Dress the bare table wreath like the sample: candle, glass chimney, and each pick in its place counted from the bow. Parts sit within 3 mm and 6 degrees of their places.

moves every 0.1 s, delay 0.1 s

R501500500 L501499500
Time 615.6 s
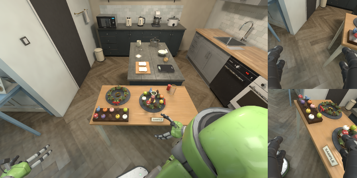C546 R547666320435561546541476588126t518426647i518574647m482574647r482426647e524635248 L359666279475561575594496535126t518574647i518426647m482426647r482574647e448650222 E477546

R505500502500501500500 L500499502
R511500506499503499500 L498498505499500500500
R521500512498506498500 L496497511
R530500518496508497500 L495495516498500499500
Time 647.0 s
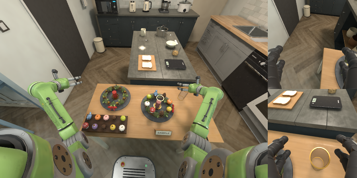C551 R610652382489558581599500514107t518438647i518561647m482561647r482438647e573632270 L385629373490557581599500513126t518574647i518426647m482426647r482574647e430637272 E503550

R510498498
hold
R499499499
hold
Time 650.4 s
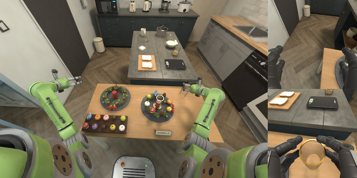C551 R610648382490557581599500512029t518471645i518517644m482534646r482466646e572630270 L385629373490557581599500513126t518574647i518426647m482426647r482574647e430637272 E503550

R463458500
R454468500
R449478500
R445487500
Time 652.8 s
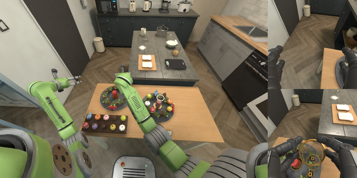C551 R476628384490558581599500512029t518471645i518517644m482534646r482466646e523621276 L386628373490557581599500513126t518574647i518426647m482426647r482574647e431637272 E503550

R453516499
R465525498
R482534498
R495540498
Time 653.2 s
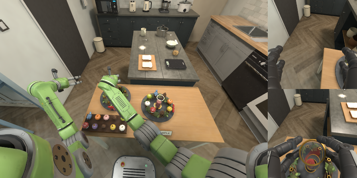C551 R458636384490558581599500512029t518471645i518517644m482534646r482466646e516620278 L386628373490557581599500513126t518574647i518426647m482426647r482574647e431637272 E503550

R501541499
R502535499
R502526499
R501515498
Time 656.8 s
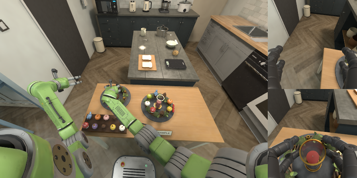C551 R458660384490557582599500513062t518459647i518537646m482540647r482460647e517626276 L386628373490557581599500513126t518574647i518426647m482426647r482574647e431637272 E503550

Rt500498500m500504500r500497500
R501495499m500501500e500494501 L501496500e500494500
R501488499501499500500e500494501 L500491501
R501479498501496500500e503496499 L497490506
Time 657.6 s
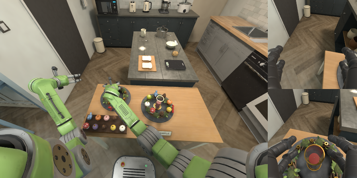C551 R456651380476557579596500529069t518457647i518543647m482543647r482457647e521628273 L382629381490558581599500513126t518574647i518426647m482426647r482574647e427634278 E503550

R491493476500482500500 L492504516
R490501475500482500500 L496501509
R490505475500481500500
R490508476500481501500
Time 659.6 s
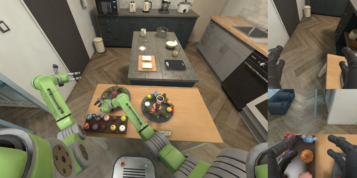C551 R431666331418557497496499600069t518457647i518543647m482543647r482457647e528633270 L379630386490557581599500513126t518574647i518426647m482426647r482574647e425633281 E503550

R496503488499491500500
R498502492499494500500
hold
hold
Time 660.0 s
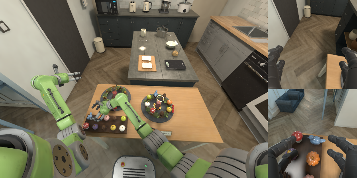C551 R430667328419557489487500599069t518457647i518543647m482543647r482457647e527632272 L379631386490557581599500513126t518574647i518426647m482426647r482574647e426633281 E503550

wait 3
L502499499
hold
L502498499
hold
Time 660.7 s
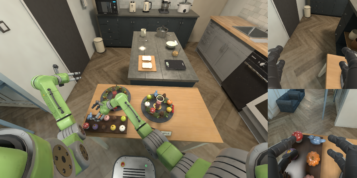C551 R430667328419557489487500599069t518457647i518543647m482543647r482457647e527632272 L379631386490557581599500513126t518574647i518426647m482426647r482574647e426633281 E503550

hold
R501509498t500503500i500497500m500497500r500503500
R501520498t500505500i500495500m500495500r500505500
R501527498t500505500m500495500r500505500
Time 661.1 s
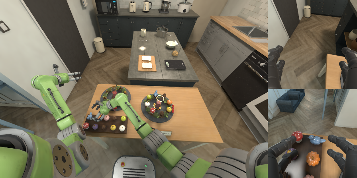C551 R430670328419557489487500599067t518459647i518542647m482542647r482458647e527633272 L379630386490557581599500513126t518574647i518426647m482426647r482574647e426633281 E503550

R500526499t500501500i500499500m500499500r500501500
R501521499t500505499i500493499m500493499r500507499
R501513498t500502500i500498500m500498500r500502500
R501505499t500503500i500495500m500495500r500505500
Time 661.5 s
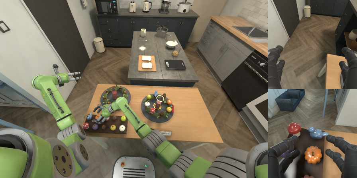C551 R430680327419557489487500599056t518464646i518536646m482536646r482464646e526634272 L379630386490557581599500513126t518574647i518426647m482426647r482574647e426633281 E503550

Rt500499500i500501500m500501500r500499500
Rt500499500m500501500r500499500
hold
Rt500503500i500497500m500497500r500503500
Rt500508500i500491500m500491500r500509500
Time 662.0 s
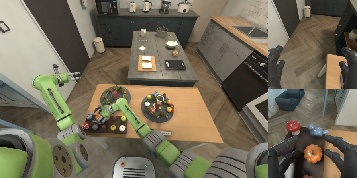C551 R430681327419557489487500599055t518464646i518536647m482536646r482464646e526634272 L379630386490557581599500513126t518574647i518426647m482426647r482574647e426633281 E503550

Rt500512500i500488500m500488500r500512500
Rt500512500i500488500m500488500r500512500
R501499499501500500500t500501500i500498500m500498500r500502500
Rt500500499i500496498m500494498r500506498
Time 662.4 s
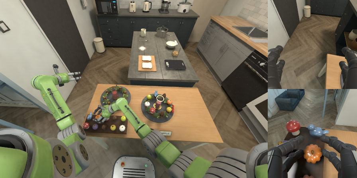C551 R430681327419557489487500599031t518476646i518524647m482528647r482472647e526634272 L379630386490557581599500513126t518574647i518426647m482426647r482574647e426633281 E503550

Rt500503498i500493497m500489496r500512496
Ri500492497m500488496
R501499499
Rm500489497
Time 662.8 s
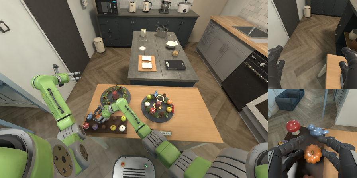C551 R430681327419557490487500599022t518479645i518517644m482527646r482473646e527634272 L379630386490557581599500513126t518574647i518426647m482426647r482574647e426633281 E503550

R501495499
R501489499
R501481499500501500500
R502476499
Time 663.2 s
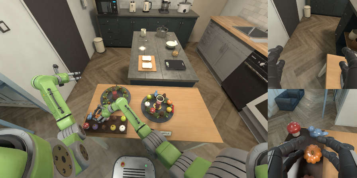C551 R430677327419557490487500599021t518479644i518516643m482527646r482473646e527634272 L379630386490557581599500513126t518574647i518426647m482426647r482574647e426633281 E503550

R506476504500503500500
R514479512500506500500
R523484520500510500500
R531487527500513500500
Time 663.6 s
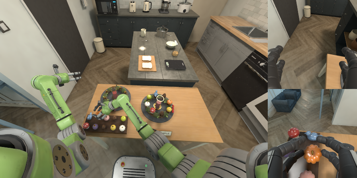C551 R435668333418557497496500600021t518479644i518516643m482527646r482473646e530633270 L379630386490557581599500513126t518574647i518426647m482426647r482574647e426633281 E503550

R536490531500514500500
R538491533500515500500
R538491534500516500500
R538491534500516500500
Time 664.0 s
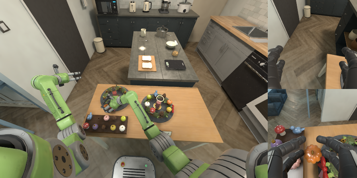C551 R450665347419558514517500598021t518479644i518516643m482527646r482473646e536634269 L379630386490557581599500513126t518574647i518426647m482426647r482574647e425633281 E503550

R535493531501515500500
R531499527501513500500
R523504520500511500500
R514508512500507500500
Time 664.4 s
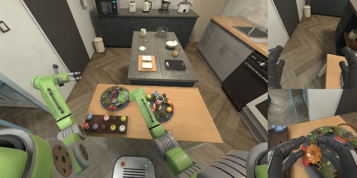C551 R463664359423557529535500593021t518479644i518516643m482527646r482473646e539634269 L379630386490557581599500513126t518574647i518426647m482426647r482574647e425633281 E503550

R507509504
R503504501501502500500
R501500499
R500499498500500500500
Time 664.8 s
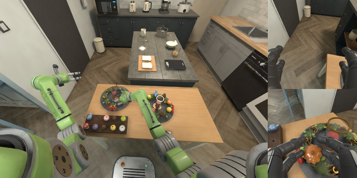C551 R464666360425557532539500592021t518479644i518516643m482527646r482473646e540635268 L379630386490557581599500513126t518574647i518426647m482426647r482574647e425633281 E503550

hold
hold
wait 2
R501500499
R500502499
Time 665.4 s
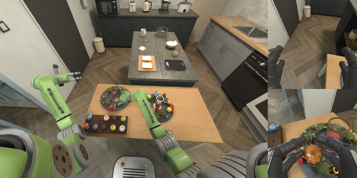C551 R464667360424557531538500592021t518479644i518516643m482527646r482473646e540635268 L379630386490557581599500513126t518574647i518426647m482426647r482574647e425633281 E503550

R500504499
R500505499
R501506498
R501506498
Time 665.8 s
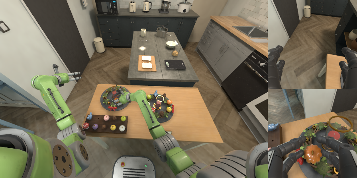C551 R464669360424557531538500592021t518479644i518516643m482527646r482473646e540636268 L379630386490557581599500513126t518574647i518426647m482426647r482574647e425633281 E503550

R501505498
R501504499
R501505499
R501506499
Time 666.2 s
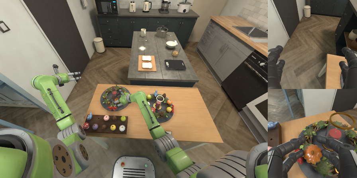C551 R464671360424557531538500592021t518479644i518516643m482527646r482473646e540636268 L379630386490557581599500513126t518574647i518426647m482426647r482574647e425633281 E503550

R501505499
R501505499
R501505499
R501505499
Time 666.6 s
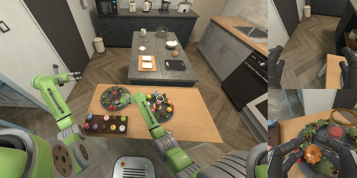C551 R464674360424557531538500592021t518479644i518516643m482527646r482473646e540636268 L379630386490557581599500513126t518574647i518426647m482426647r482574647e425633281 E503550

R501504499
R501503499
hold
hold
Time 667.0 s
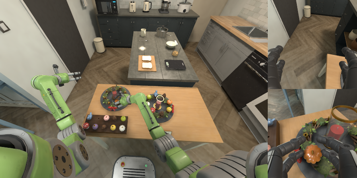C551 R464675361424557532538500592021t518479644i518516643m482527646r482473646e539637268 L379630386490557581599500513126t518574647i518426647m482426647r482574647e425633281 E503550

hold
hold
hold
R500501499
hold
R501499499
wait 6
Rt500499500i500501500
R501499499501500501500t500495501i500506502m500495499r500505499
Rt500489502i500515503m500504500r500496500
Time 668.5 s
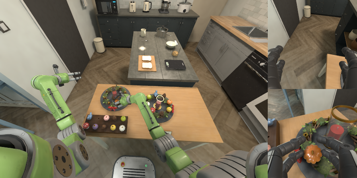C551 R464675360424557532538500592022t518479645i518517643m482528646r482473646e540637268 L379630386490557581599500513126t518574647i518426647m482426647r482574647e425633281 E503550

Rt500487502i500518503m500508501r500492501
Rt500490501m500508500r500491500
Rm500506500r500494500
Rm500502500r500498500
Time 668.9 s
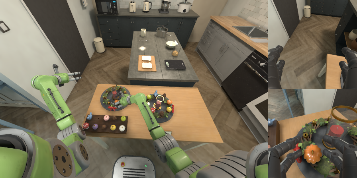C551 R464675360424557532538500592053t518465647i518534647m482535646r482465647e540637268 L379630386490557581599500513126t518574647i518426647m482426647r482574647e425633281 E503550

hold
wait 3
R500492498t500498500i500503500m500502500r500498500 L501493499
R500483498 L501489499
R501473496499499499500i500502500 L501495499
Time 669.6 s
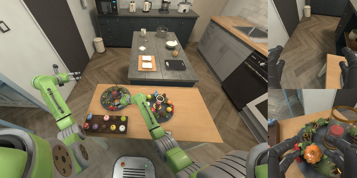C551 R464673360424557532538500592057t518463646i518537647m482537646r482463647e540636268 L379629386490557581599500513126t518574647i518426647m482426647r482574647e425632281 E503550

R501467492499498498500 L502506498
R500469482499498498500 L502507498
R499477471499497497500
R498489460499496496500
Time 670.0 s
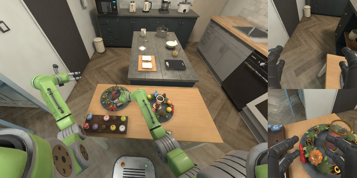C551 R464662355425559530537500593059t518462646i518538647m482538646r482462647e540635264 L379630386490557581599500513126t518574647i518426647m482426647r482574647e426632281 E503550

R498499453499495496500
R497507447498495496500 L501499499
R497510446498495496500
R498511447498495496500
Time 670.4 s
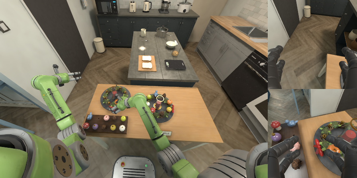C551 R462662336427564524531499595059t518462646i518538647m482538646r482462647e544636252 L379630386490557581599500513126t518574647i518426647m482426647r482574647e425632281 E503550

R498510448498495496500
R498509453499495496500
R498507460499496496500
R499505471499497497500
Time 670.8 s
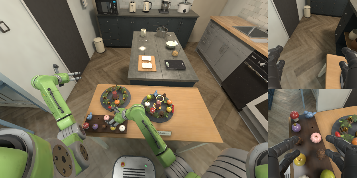C551 R461666316430569519525499597059t518462646i518538647m482538646r482462647e550637241 L379630386490557581599500513126t518574647i518426647m482426647r482574647e425632281 E503550

R500503480499497499500
R500502490499498500500
hold
hold
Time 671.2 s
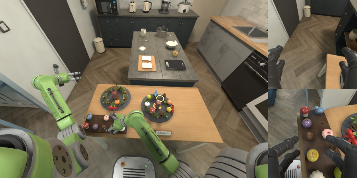C551 R461668309431571516522500598059t518462646i518538647m482538646r482462647e551637239 L379630386490557581599500513126t518574647i518426647m482426647r482574647e425632281 E503550

R501499499
R501500499t500503500i500497500m500497500r500503500
R501508499i500495500m500496500r500504500
R501518499t500507499i500490499m500490499r500510499
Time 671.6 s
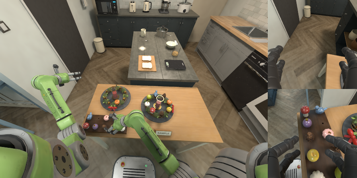C551 R461669309431570515522500598055t518464647i518536647m482536646r482464647e551637239 L379630386490557581599500513126t518574647i518426647m482426647r482574647e425632281 E503550

R501525499t500501500i500498500m500499500r500502500
R501526499i500501500r500499500
R501520498
R501512499i500502500
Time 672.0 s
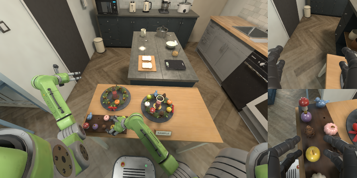C551 R461679309431571515522500598051t518466646i518533647m482534646r482467646e552639238 L379630386490557581599500513126t518574647i518426647m482426647r482574647e425632281 E503550

R501505499
hold
hold
R501500499t500505500i500494500m500495500r500505500
Rt500511500i500489500m500489500r500511500
